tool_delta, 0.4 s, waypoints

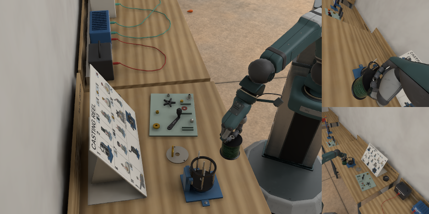R 225 798 747, 0 100 0, -76 0 -64, 3, tips 18 33 107, 18 58 108, 6 44 66. Base. Camera 969, 0 66 75, 100 0 0

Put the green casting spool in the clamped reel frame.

R492572435500500499497t499502498i501494497m500500497 B500500500
